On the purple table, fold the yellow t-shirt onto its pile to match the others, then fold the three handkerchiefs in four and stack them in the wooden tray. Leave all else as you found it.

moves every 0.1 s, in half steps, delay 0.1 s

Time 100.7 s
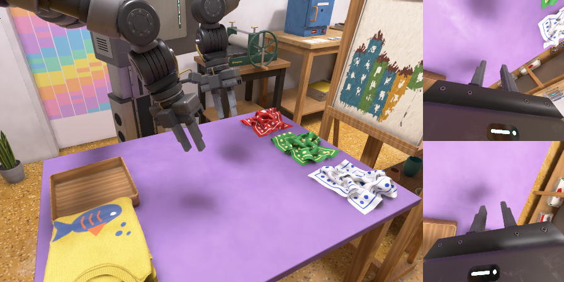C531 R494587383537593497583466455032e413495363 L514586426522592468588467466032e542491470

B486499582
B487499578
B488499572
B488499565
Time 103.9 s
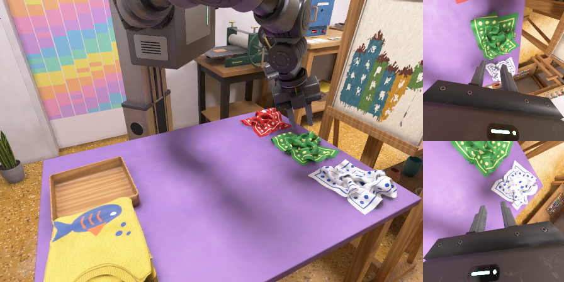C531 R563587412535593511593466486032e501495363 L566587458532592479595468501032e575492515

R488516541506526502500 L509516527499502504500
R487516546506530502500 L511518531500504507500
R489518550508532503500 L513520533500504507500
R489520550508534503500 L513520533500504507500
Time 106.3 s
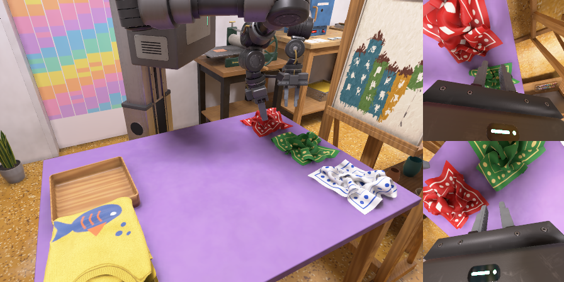C531 R548611472528596494497495400026e545511426 L580611497501597475599495485026e591513566

R490516543506528502500e507516550 L509518527501504506500
R490514535504524501500e504514544 L510512523499502504500
R493510525504518501500e504510528 L505510516499502504500
R495508519504512501500 L503508512
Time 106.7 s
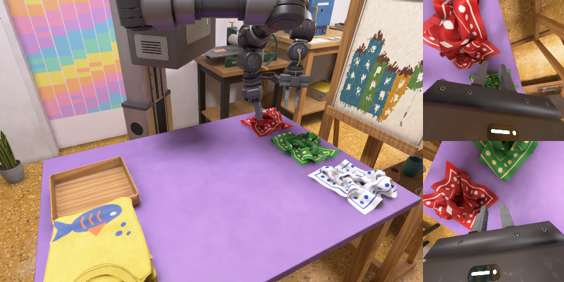C531 R546615480526596493478499402026e546514437 L582614502496597474599499483026e591514572

R497504510502506501500
hold
L500500500
L500500500
hold
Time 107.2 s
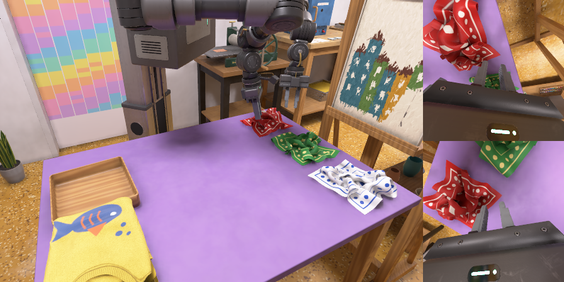C531 R546615482525597493474500403026e546516439 L582615504496597474598500483026e591515574

R501504498 L500506497
R504510498501502498500 L500512497
R505520496501504498500 L498520496500498500500
R505526496500504500500 L496524495
R507532498500504500500 L496532492500498500500
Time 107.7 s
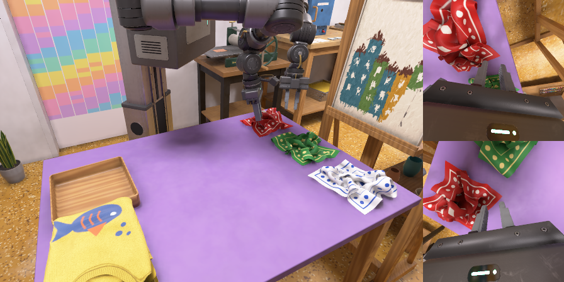C531 R546617482525597493473500404026e546518439 L582618503496597474599500483026e591517573

R510538497500506500500 L499538492500496500500
R509542495500506500500 L496542492
R509540495500506500500 L497540490500496500500
R508534496501506498500 L496536492
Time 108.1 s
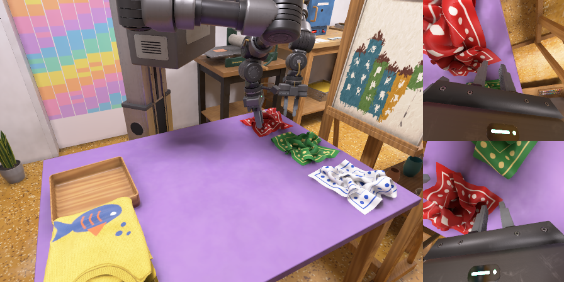C531 R548625481524597492469500405026e546524438 L582625502496597474599500485026e591523570

R507528498e495536491 L498528493
R504522498500502500500e494536488 L498520496500498500500
R503516500500502500500e495530491 L500516497
R501508498
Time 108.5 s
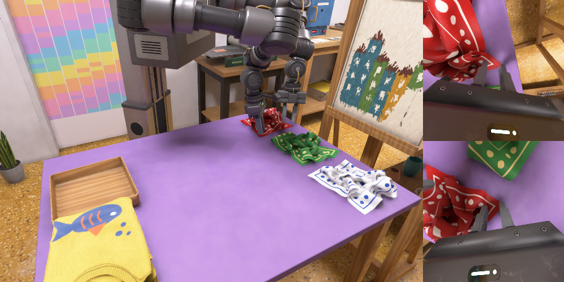C531 R550631480525597491466500406026e545531437 L581631500496597474599500487026e590528568

L498502499
hold
hold
L500500500
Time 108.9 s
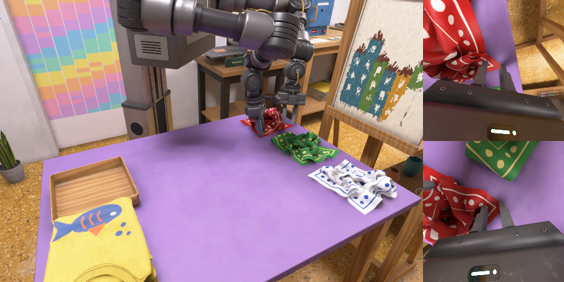C531 R550632480525597491466500406026e544533436 L581632500497597474599500487026e590529568

R500502500 L500502500
L500504500
R500504500 L500504500
R503504500 L500504497
R503506500 L500504497
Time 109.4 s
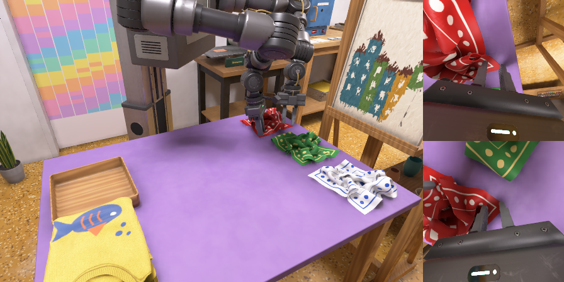C531 R550633480525597491466500406026e544533436 L581633500497597474599500487026e590530568

L500506497
hold
R500506500500500500495 L500506500500500500497
hold
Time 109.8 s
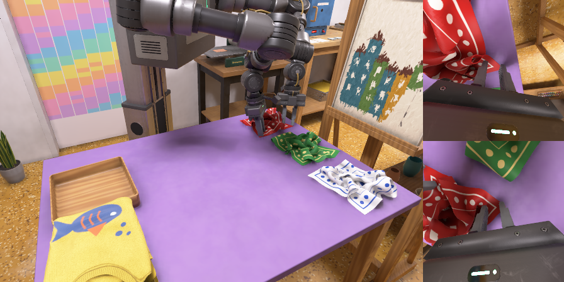C531 R550633480525596491466500406026e544534436 L581633499497597474599500487026e590530567

hold
R502504501 L500506500500498500497
L500506500500498500490
hold
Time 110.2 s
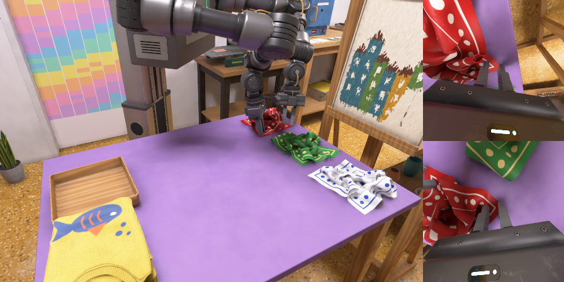C531 R550633480525596491466500406021e544534436 L580633499496597474599500488014e590530567

L502506501501500498509
hold
R501506498
L502504501
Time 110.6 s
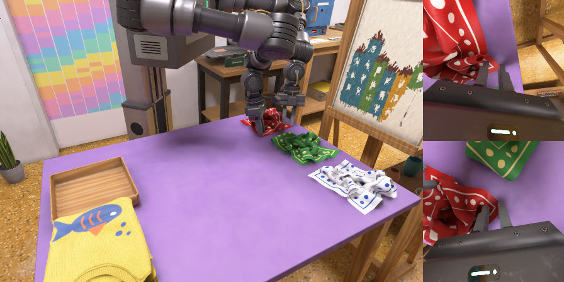C531 R550633480525596491466500406021e544534436 L581633499497597475599500488022e590530567

R500504500500500500497 L502506501500500500497
R502504501
L499506502
R502506501
hold
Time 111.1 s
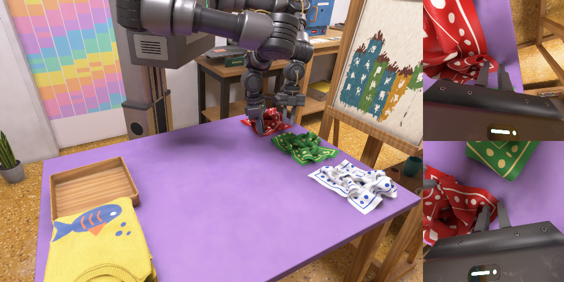C531 R550633480525596491466500406018e544534437 L580633499497597475599500488019e590530567

hold
R502504501502502501496 L502506501500500500495
hold
R502506501 L499506502500500500494
hold
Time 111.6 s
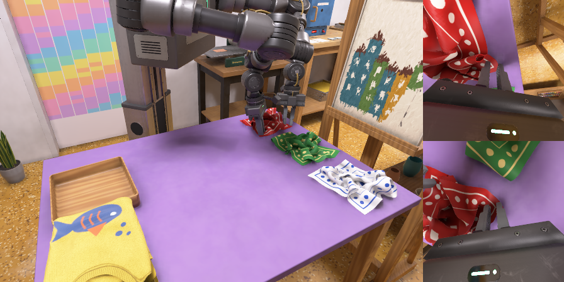C531 R550633481524597491465500406014e544534436 L580633499497597474599500487013e590530567

R502506501500500500497 L500506503500500500497
R502504501 L499506502
R502504501500500500494 L499506502500500500495
R503506502501500498494 L496506502501500498495
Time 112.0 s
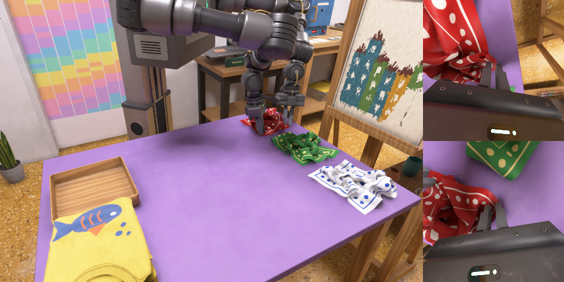C531 R550633481524597491466500406005e544534437 L580633499497597474599500487004e590530567

R504506505 L496506502
hold
hold
R502504501
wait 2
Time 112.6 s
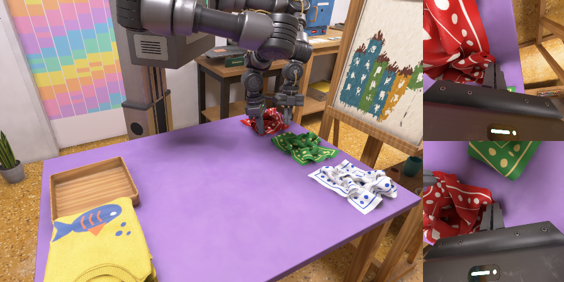C531 R550633481525596491466500406002e544534437 L580633499498597474599499487001e590530567

R500494503500498500500 L498496503500502503500
R499484504500496500500 L498484503
R498468503500494500500 L499466504500504500500
R493454502500492503500 L498452506500508500495
R492440501499490502500 L496438505500510500500
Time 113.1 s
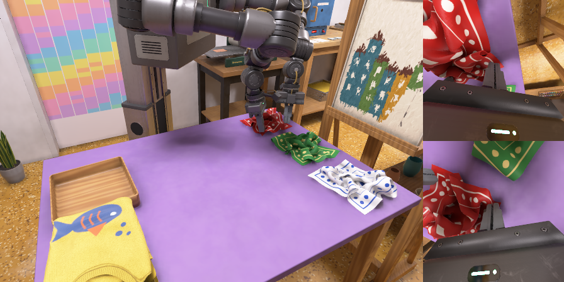C531 R550630482525596492468500405002e545531437 L579630500496597475599500486001e590528568

R492432501500488500500 L496430505499510502500
R490426500500486500500e506416502 L498426506e502442514
R491426495499488502500e502408504 L498428506e500440510
R487424490499488502500e498416493 L495424504502496501500
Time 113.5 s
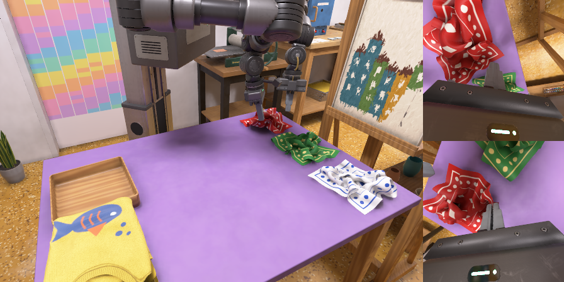C531 R548616482525597494476500403002e546519436 L579616501494596474598501480000e591518572

R484426488502490501500e493430482 L492424504502492501500
R483426479500490500500e490420477 L490424503500490500500
R484424478500490500500e483406487 L490426500500490500500
R484426478500490500500e479410479 L488428499500490500500
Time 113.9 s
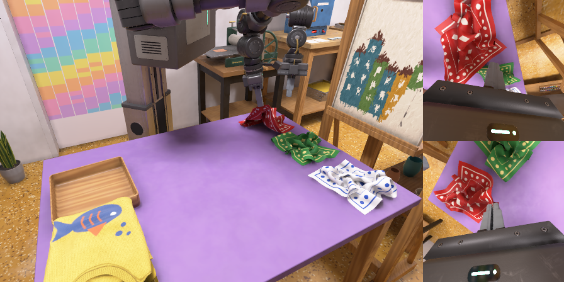C531 R546600479525597496484500401002e545502434 L578600502495597474599501484000e590506574

R484430478499490502500e478426470 L487430500502490501500
R487432475499490502500e476438462 L487432497502490501500
R489436474500488500500e474442458 L488436496500490500500
R494440472502484501500 L489440491500486500500
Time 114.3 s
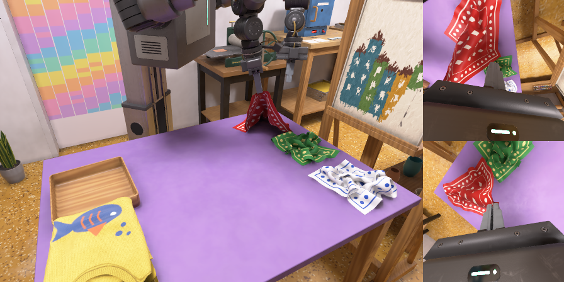C531 R543585475526597497491500400002e540485428 L575586502497597474600501492000e588495575

R498444470502482501500 L489444491500482500500
R502446464500480500500 L488446486502478501500
R504448458500478500500 L489448481502478501500
R509450452500476500500 L489450474500478500500
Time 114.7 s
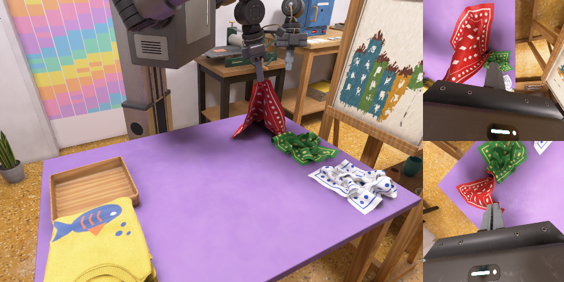C531 R542573468526597501504500400002e534476416 L573574500500597474600501504000e586486574

R513452447500476500500 L490452470500478500500
R517454442500478500500 L490454467501478498500
R520456437500478500500 L491456466500476500500
R521460433500478500500 L492458461500476500500e482458458
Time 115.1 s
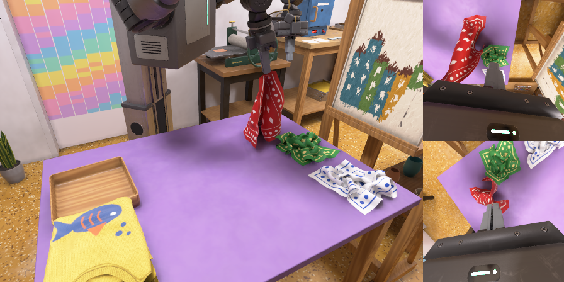C531 R545563458525597506521500402002e524472398 L571563494505597475598500520000e583477568

R524462433500478500500 L490462460502478501500
R525468438500480500500e447498441 L492468461500480500500
R521474446500482500500 L493474467500484500500
R516482459498486499500 L495482476500488500500
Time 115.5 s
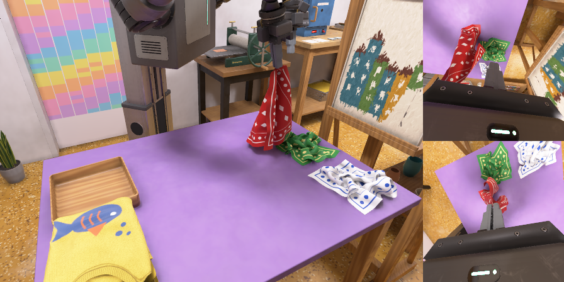C531 R549555444524597510535501406002e512471383 L569555486509597476593501536000e580470559

R514488473498492499500 L497488485500492500500
R508494486 L499494492
R504496495 L500496497500498500500
hold
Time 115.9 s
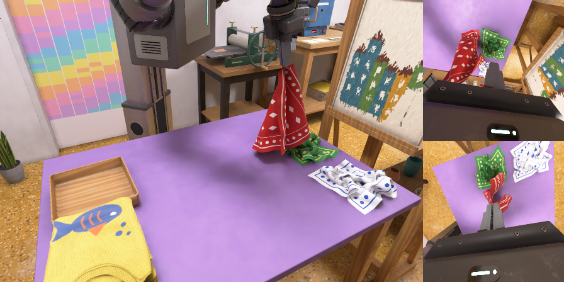C531 R552552438523597511542500409002e507472378 L568553482510597477591501542000e578468555

hold
hold
R500500500500498500500 B500500494
B500500483
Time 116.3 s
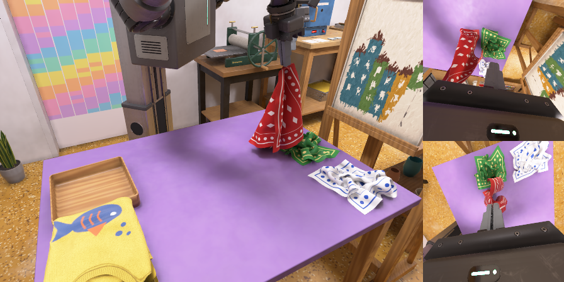C531 R552552438523597511542500409002e507472378 L568552482510597477591501542000e578467555

B500500470
L498500496 B500500459
R495500496 B500500447
R495500496500502500500 L498500496 B500500438
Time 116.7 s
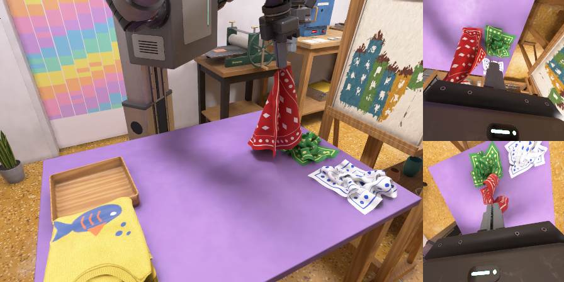C531 R547552431524597509535500406002e497472374 L566552474508597476594501535000e581467546

B500500431
L498500499 B500500425
B500500421
B500500419
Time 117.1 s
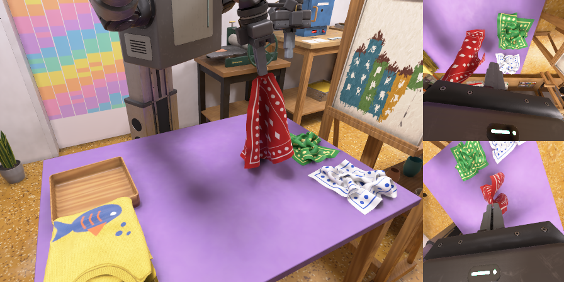C531 R530552415525597504516500401002e470472369 L558552453503597475599501516000e586468521

B500500419
B500500421
B500500425
B500500431
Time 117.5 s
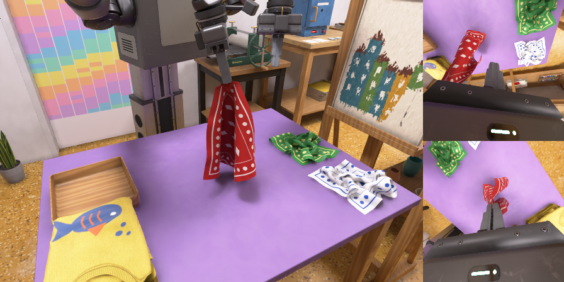C531 R506552400526597498492500400002e438472370 L542553431498597475600501493000e585468490

B500500438
B500500448
B500500458
L503500502 B500500470
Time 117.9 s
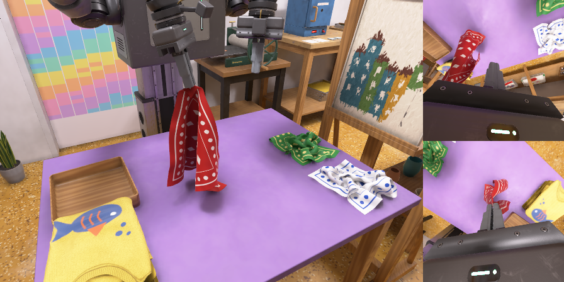C531 R486552393525597494474500403002e413472376 L526552417493597476597501475000e580468467

R504500501 B500500483
R506500502 L505500504
hold
hold
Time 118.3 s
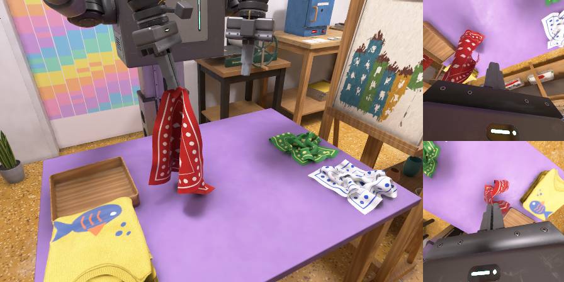C531 R479552392525597492469500405002e405472379 L521552413492597476595500469000e578468460

hold
hold
hold
hold
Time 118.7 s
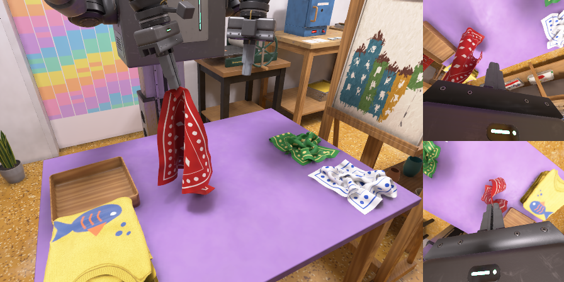C531 R479552392524597492469500405002e406472379 L522552414492597476595501469000e578468460

hold
hold
hold
hold
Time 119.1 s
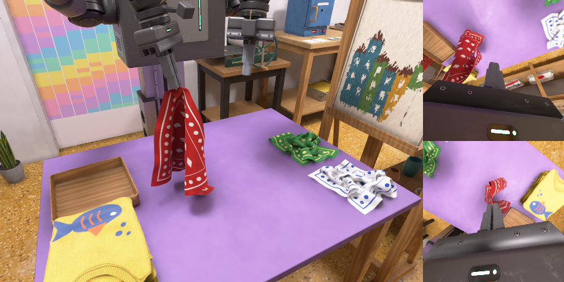C531 R479552392524597492469500405002e406472378 L522553414492597476595501469000e578468460

hold
hold
hold
hold
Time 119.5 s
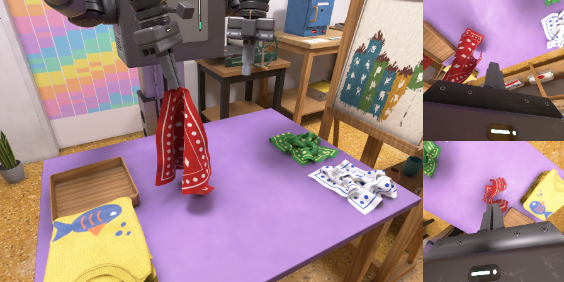C531 R479552392524597492469500405002e406472378 L522552414492597476595501469000e578468460

hold
hold
hold
hold
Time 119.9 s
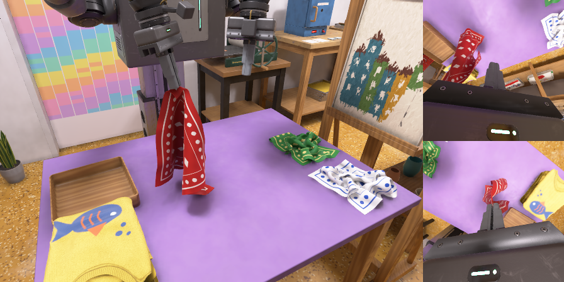C531 R479552392524597492469500405002e406472379 L522552414492597476595501469000e578468460

hold
hold
hold
hold
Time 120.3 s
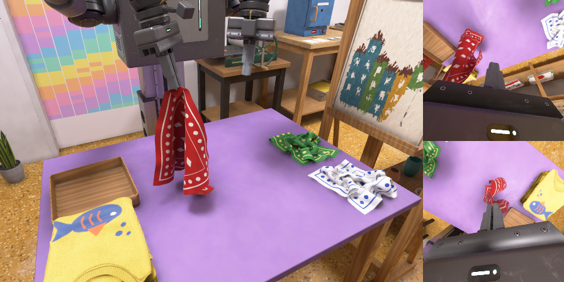C531 R479552392524597492469500405002e406472379 L522552414492597476595501469000e578468460

hold
hold
hold
hold
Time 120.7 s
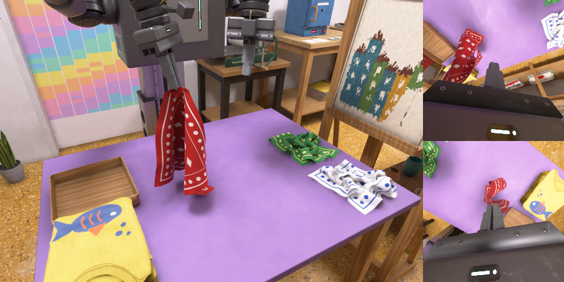C531 R479552392524597492469500405002e406472379 L522552414492597476595501469000e578468460

hold
hold
hold
hold
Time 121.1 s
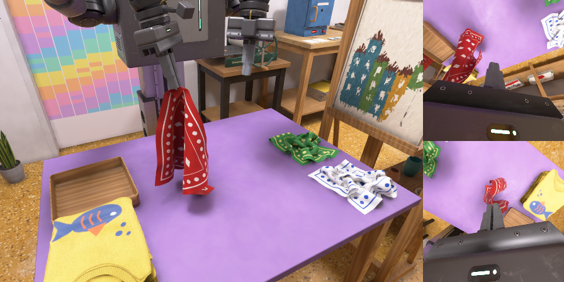C531 R479552392524597492469500405002e406472379 L522552414492597476595501469000e578468460

hold
hold
hold
hold
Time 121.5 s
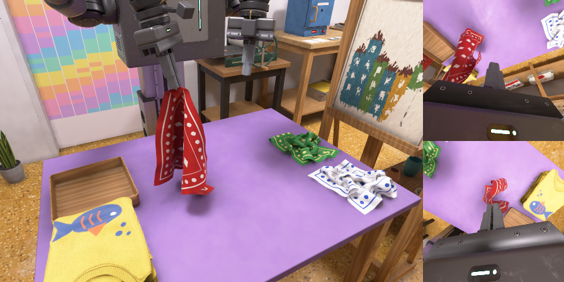C531 R479552392524597492469500405002e406472379 L522552414492597476595501469000e578468460

hold
hold
L501510498498502503510
L501522496494506505514
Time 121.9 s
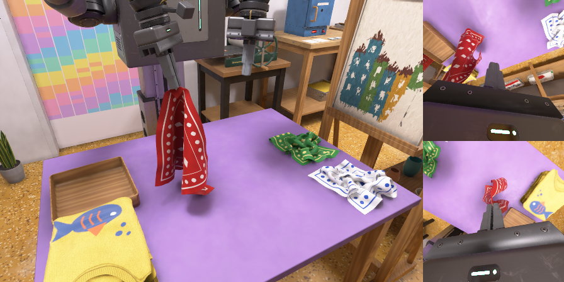C531 R479552392524597492469500405002e406472379 L522552414492597476595501469000e578468460

L500536493490510507500
L500546490487514510515
L501556486485518513500
L498564483481522515514
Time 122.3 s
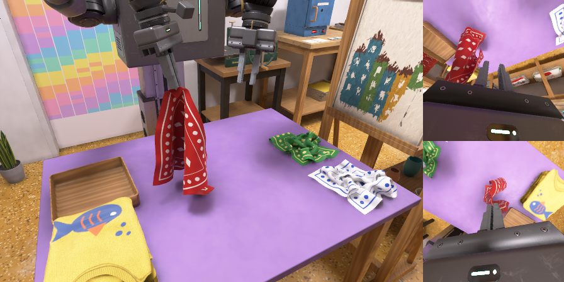C531 R479552392524597492469500405002e406472378 L522561412484594470592504462027e586479460

L495566481479522517500
L493564480479522517511e549592515
L493560480479522517500e543590520
L490558480478520519500
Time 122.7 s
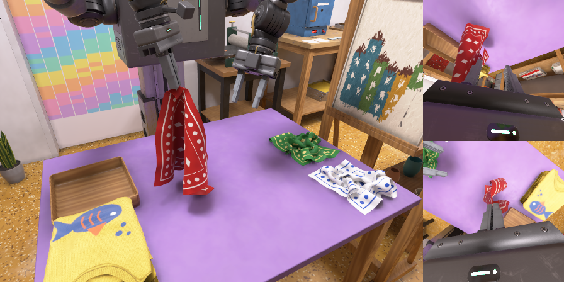C531 R479552392524597492469500405002e406472378 L521573408470587462585507448051e594493462

L486554479475518519500
L484550478475516519500
L480550477474514521500
L478548476474514521500
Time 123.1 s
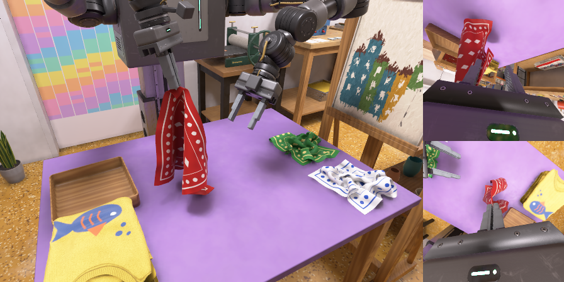C531 R479552392524597492469500405002e406472379 L518584404454576454577508436051e601513467

L474546475474514521500
L471544472473514519500
L469542471473512519500e489584514
L466538472474512521500e482576507
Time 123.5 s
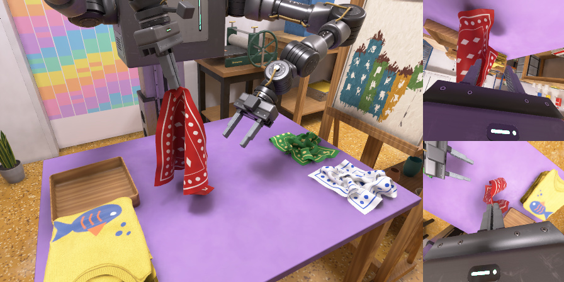C531 R479552392524597492469500405002e406472379 L513594399440560447569505428051e602533472

L467532474477512520500
L471526478481510515500
L479516484484508511500
L483510489488506509500
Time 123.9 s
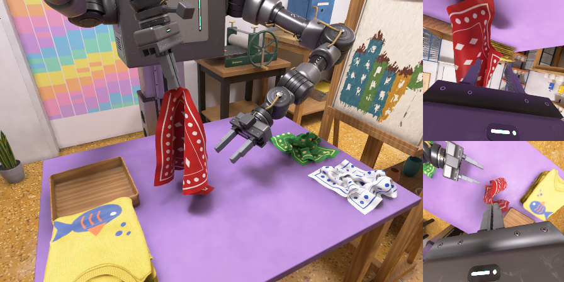C531 R479552392524597492469500405002e406472379 L507601393429543444562502422051e598547473

L491506495
L497502498
hold
hold
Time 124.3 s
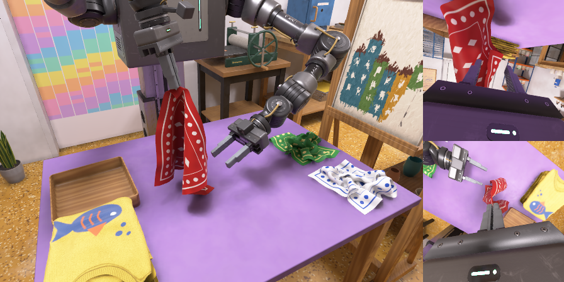C531 R479552392524597492469500405002e406472379 L505603392426537444560500420051e596551473

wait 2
L497502498500498500500
L492504494500496500500
L489506489500492500500
L484508485500490500500
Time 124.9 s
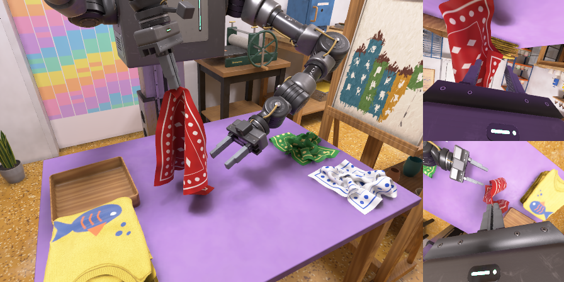C531 R479552392524597492469500405002e406472379 L504604391427538443562500421051e596552472

L479512481500486500500
L476514479500484500500
L477514477500482500500
L477514477500484500500
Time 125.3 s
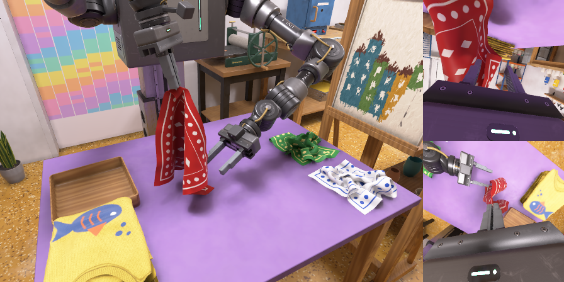C531 R479552392524597492469500405002e406472379 L500606387433537436569500428051e592556470

L479512481500486500500e474518485
L482510484500488500500
L487506487500490500500
L492506491500492500500
